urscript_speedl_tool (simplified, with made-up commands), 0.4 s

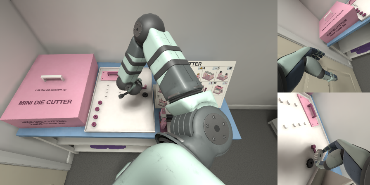R -1 643 458, 25 96 9, -12 -7 99, 18, tips 12 17 104, 13 59 106, 5 37 54, -9 35 48. L -526 493 -121, -1 100 4, 42 4 -91, 73, tips 13 3 105, 17 -82 106, 4 -82 105, -11 -82 102. Base. Head -45 56. Camera 740, 0 83 56, 100 0 0

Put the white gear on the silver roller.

right: speedl(in_tool([-0.062, -0.034, -0.105, -0.22, 0.62, -0.20]), a=5)
right: rq_move(245)
right: set_thumb([0.000, 0.000, 0.000])
right: set_index([0.000, 0.000, 0.000])
right: set_middle([0.000, 0.000, 0.002])
right: set_ring([0.000, 0.000, 0.000])
left: speedl(in_tool([0.001, 0.000, 0.000, 0.00, 0.00, 0.00]), a=5)
left: rq_move(24)
left: set_thumb([0.000, 0.000, 0.000])
left: set_index([0.000, 0.000, 0.000])
left: set_middle([0.000, 0.000, 0.000])
left: set_ring([0.000, 0.000, 0.000])
set_base([0.000, 0.000, 0.000])
set_head([0.00, 0.00])
